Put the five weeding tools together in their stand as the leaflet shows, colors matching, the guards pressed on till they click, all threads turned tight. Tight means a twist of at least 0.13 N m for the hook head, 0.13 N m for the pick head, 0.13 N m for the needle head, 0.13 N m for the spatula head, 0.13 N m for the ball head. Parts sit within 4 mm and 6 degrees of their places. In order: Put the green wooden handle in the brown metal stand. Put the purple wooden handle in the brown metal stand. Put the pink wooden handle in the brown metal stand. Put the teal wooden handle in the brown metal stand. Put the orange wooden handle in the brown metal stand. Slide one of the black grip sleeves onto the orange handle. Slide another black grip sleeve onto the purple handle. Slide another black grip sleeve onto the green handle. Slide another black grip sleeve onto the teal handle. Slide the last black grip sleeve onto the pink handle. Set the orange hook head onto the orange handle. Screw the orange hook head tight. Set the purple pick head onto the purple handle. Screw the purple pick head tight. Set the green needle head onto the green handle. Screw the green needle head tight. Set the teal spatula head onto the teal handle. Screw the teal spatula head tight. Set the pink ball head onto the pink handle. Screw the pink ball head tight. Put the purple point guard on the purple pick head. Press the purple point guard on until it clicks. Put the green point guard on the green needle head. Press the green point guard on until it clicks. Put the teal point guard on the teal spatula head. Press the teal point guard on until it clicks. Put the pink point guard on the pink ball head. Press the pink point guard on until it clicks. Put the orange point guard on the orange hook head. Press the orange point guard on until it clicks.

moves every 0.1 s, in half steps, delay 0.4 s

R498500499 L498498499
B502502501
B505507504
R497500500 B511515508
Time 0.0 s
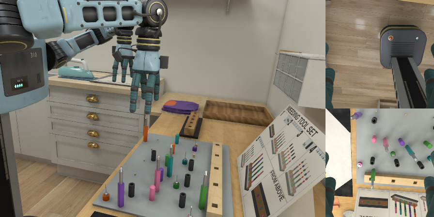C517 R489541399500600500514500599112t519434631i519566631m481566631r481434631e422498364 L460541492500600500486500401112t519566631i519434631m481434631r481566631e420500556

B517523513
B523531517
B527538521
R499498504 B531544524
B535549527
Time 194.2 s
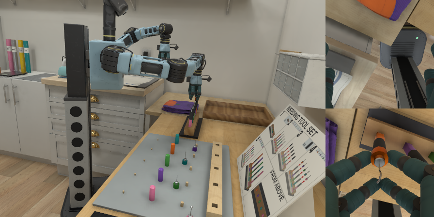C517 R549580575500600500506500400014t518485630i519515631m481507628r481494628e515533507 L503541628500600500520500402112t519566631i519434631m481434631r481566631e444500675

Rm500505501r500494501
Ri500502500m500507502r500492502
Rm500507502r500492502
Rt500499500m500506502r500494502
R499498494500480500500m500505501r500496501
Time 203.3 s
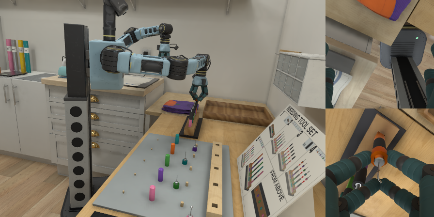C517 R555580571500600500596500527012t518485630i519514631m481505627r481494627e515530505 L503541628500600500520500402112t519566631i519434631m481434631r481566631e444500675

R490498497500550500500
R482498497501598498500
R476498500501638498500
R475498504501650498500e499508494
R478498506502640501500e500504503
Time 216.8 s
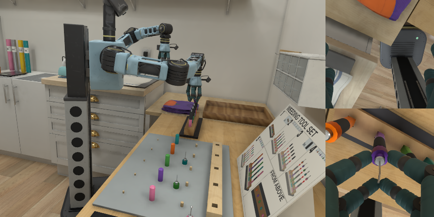C517 R546579560500600500517500401014t518485630i519515630m481506627r481493628e515533491 L503541628500600500520500402112t519566631i519434631m481434631r481566631e444500675

R498500499i500503500
Rt500499500i500501500m500505501r500495501
Rt500499500i500501500m500507502r500494502
Rm500508503r500493503
R500498497500492500500m500507502r500494502
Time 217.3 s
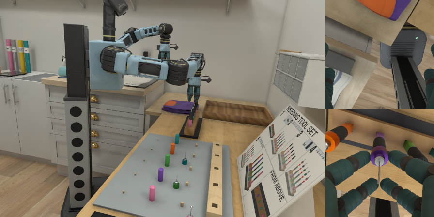C517 R546579561500600500504500400020t518482631i519518630m481509627r481490628e515533491 L503541628500600500520500402112t519566631i519434631m481434631r481566631e444500675

R500500490500452500500i500501501m500505502
R502500484500406500500r500497501
R505500479500368500500
R511500478500352500500e498494486
R514500481500344500500e500488493
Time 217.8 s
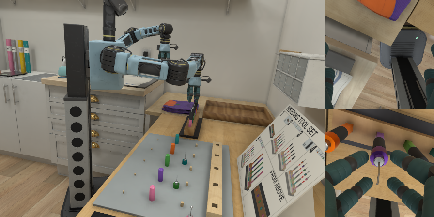C517 R546579561500600500504500400024t518480631i519520630m481518630r481482630e515533491 L503541628500600500520500402112t519566631i519434631m481434631r481566631e444500675

R518500486500342500500e499490494
R520500490500342500500e500492500
R522498494500342500500e501492506
R523498499500342500500e502494514
R522498504500342500500e503492520
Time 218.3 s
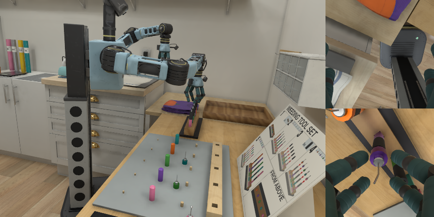C517 R547579558500600500573500432025t518480631i519521631m481520631r481480631e515532489 L503541628500600500520500402112t519566631i519434631m481434631r481566631e444500675

R519498508500342500500e504490522
R516498512500350500500t500504501i500494500m500495500r500505500
R511500508500392500500
R506498505501442498500t500505500i500494500m500495500r500505500
Rt500503499i500495499m500496499r500504499
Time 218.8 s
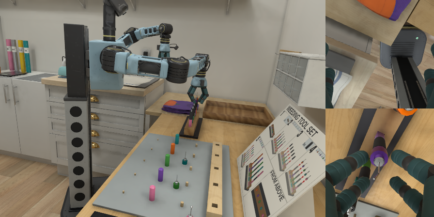C517 R552579557500600500595500532025t518480631i519521631m481520631r481480631e515531490 L503541628500600500520500402112t519566631i519434631m481434631r481566631e444500675

R497498498501504498500t500506498i500491497m500492497r500508497
R493498493500546500500t500508496i500487494m500488495r500512495
R487500488500592500500t500507497i500488495m500491496r500509496
R481500486500628500500t500507497m500495498r500505498
R477500488500646500500t500508498i500488495m500497499r500503499e497506483
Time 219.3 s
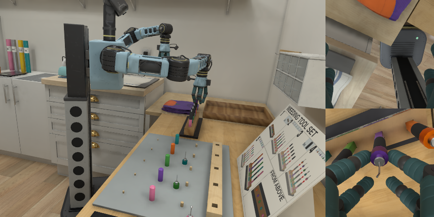C517 R554579559500600500555500584016t518484631i519516632m481515631r481485631e515530493 L503541628500600500520500402112t519566631i519434631m481434631r481566631e444500675

R475500490500652500500i500487495m500496499r500504499e498506486
R476498495500654500500e498500489
R474500501500654500500m500497499r500503499
R476500505500654500500t500507498i500489496m500499500r500502500
R477500511500654500500t500506498i500491497m500500501r500501500
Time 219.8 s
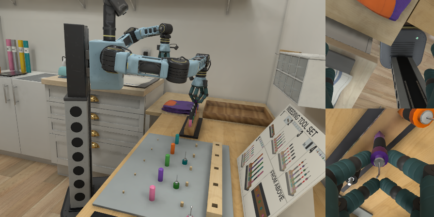C517 R552579557500600500591500542014t518485630i519515631m481507628r481493628e515531490 L503541628500600500520500402112t519566631i519434631m481434631r481566631e444500675

R481498513500654500500t500505498i500492497m500501500r500499500
R484500518500654500500t501504499i500493498m500502501r500498501e501504513
R489500519500648500500t501503499i500494498m500503501r500497501
R492500514500608500500
R494500508500564500500t500503499i500496498m500501500
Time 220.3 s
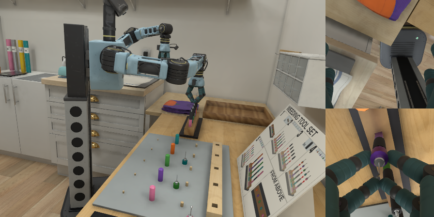C517 R548579557500600500582500443014t518485631i519515631m481507629r481493629e515532489 L503541628500600500520500402112t519566631i519434631m481434631r481566631e444500675

R496500502501530498500t500501500i500499500m500499500r500501500
R498498499501508498500t500499500i500501500m500500499r500500499
R500498493501462498500t500497500i500503500m500502500r500498500
R503498485500412500500t500495500i500505500m500505500r500495500
R507498480500370500500t500495500m500508501r500492501
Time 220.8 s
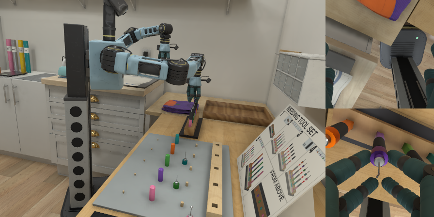C517 R546579561500600500511500401015t519484631i519515631m481510630r481490629e515533491 L503541628500600500520500402112t519566631i519434631m481434631r481566631e444500675

R511498478500350500500t500498500m500508502r500492502e499492487
R514498481500344500500e500490493
R517500483500342500500m500504501r500496501e501488496
R521500488500342500500e502490504
R523500492500342500500r500498500e503490510
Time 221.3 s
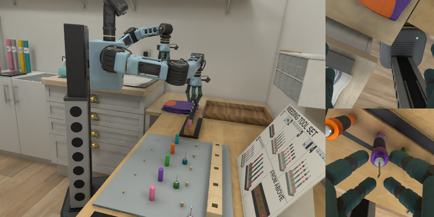C517 R546579559500600500540500408024t519479631i519520631m481514630r481487629e515533490 L503541628500600500520500402112t519566631i519434631m481434631r481566631e444500675

R523498499500342500500m500501500
R522498504500342500500
R519500508500342500500
R516500512500350500500t500505500i500494500m500495500r500505500
R510500510500392500500
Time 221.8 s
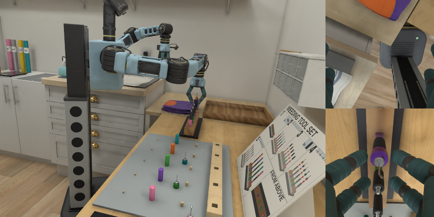C517 R550579557500600500599500489026t519479631i519521631m481520631r481480631e515531489 L503541628500600500520500402112t519566631i519434631m481434631r481566631e444500675

R504498505500442500500t500505500i500494500m500495500r500505500
R500498500t500503499i500496499m500497499r500503499
R498498496501504498500t500505498i500491497m500492498r500507498
R493498493501546498500t500508497i500487495m500488496r500511496e500496493
R488500489500592500500t500508497i500487495m500490496r500510496e498500486
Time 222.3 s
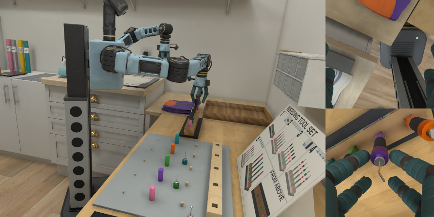C517 R554579558500600500562501579018t519483631i519517632m481517631r481483631e515530493 L503541628500600500520500402112t519566631i519434631m481434631r481566631e444500675

R482500487500628500500t500509497i500487495m500493497r500507497e497500480
R477498488500646500500t500508498m500497499r500503499
R475498490500652500500t500507498i500489496m500499500r500502500
R474498496500654500500t500506498i500490496r500501500
R474500501500654500500t500505498i500491497m500501500r500499500
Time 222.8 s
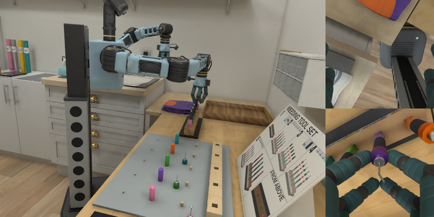C517 R554579558500600500569500572014t519485631i519515631m481507628r481493628e515530492 L503541628500600500520500402112t519566631i519434631m481434631r481566631e444500675

R476500505500654500500t500504499i500493498m500502501r500498501e500506503
R479500509500654500500i500494498m500503501r500497501e501502506
R481500513500654500500t500504499
R484500518500654500500
R489500519500648500500t500503499i500494498
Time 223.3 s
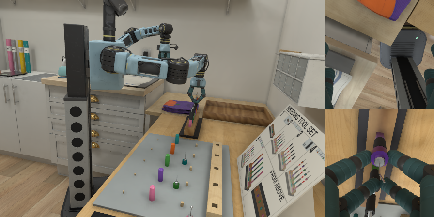C517 R549579557500600500598500481014t518485631i519515631m481507629r481492628e515532489 L503541628500600500520500402112t519566631i519434631m481434631r481566631e444500675

R492500514500608500500
R494498508500564500500i500495498
R498498503500530500500t500501500i500498500
R497498500500516500500t500499500i500501500m500501500r500499500
Rt500497500i500503500m500503500r500497500
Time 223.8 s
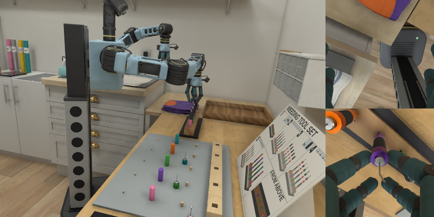C517 R546579560500600500534500406014t518485631i519515631m481510629r481490629e515533490 L503541628500600500520500402112t519566631i519434631m481434631r481566631e444500675

R498500499t500495500i500505500m500506500r500494500
Rm500505500r500495500
Rt500498500m500506501r500495501
Ri500501499m500505501r500496501
Rm500504501r500496501
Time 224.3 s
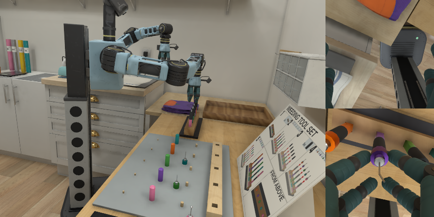C517 R546579561500600500504500400018t518483631i519517632m481511629r481489629e515534492 L503541628500600500520500402112t519566631i519434631m481434631r481566631e444500675

R498498496501492498500m500503501r500497501
R500498490501452498500
R502498484500406500500e499488487
R505500479500368500500m500501500r500499500
R511498478500352500500
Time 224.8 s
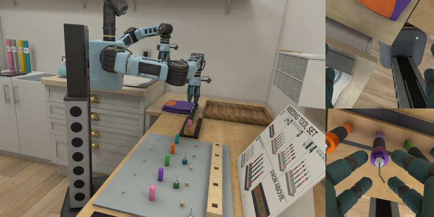C517 R546579561500600500503500400025t518479631i519521631m481518630r481482630e515534492 L503541628500600500520500402112t519566631i519434631m481434631r481566631e444500675

R514498481502344501500
R519498484500342500500
R521500488500342500500e502490504
R522500494500342500500e503486510
R523500499500342500500
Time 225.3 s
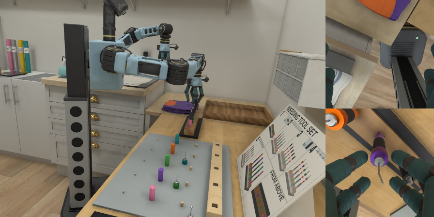C517 R547579559500600500558500418025t518479631i519521631m481520631r481480631e515532489 L503541628500600500520500402112t519566631i519434631m481434631r481566631e444500675

R522498504500342500500
R520498510500342500500
R516498512500350500500t500506499i500496500m500496500r500504500
R510498510501392498500
R504500505501442498500t500505500i500496500m500496500r500504500
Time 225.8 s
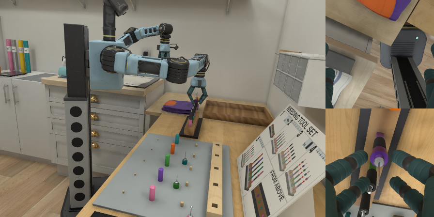C517 R551579557500600500599500511025t518479631i519521631m481520631r481480631e515531489 L503541628500600500520500402112t519566631i519434631m481434631r481566631e444500675

Ri500496500m500496500r500504500
R498500496500504500500t500502499i500496499m500496499r500504499
R493498493500546500500t500505498i500491497m500492497r500508497e499498494
R489498487500592500500t500508496i500488495m500489495r500510495e500498490
R482498487500628500500t500507497r500508496e497500480
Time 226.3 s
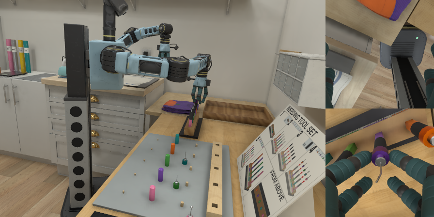C517 R554579559500600500556500583017t518484631i519518631m481517631r481483631e515530493 L503541628500600500520500402112t519566631i519434631m481434631r481566631e444500675

R478498486500646500500t500508497i500488496m500494498r500506498e497504480
R474498491500652500500e498506486
R474498496500654500500e499508492
R474500501500654500500e497510493
R476500505500654500500e498508496
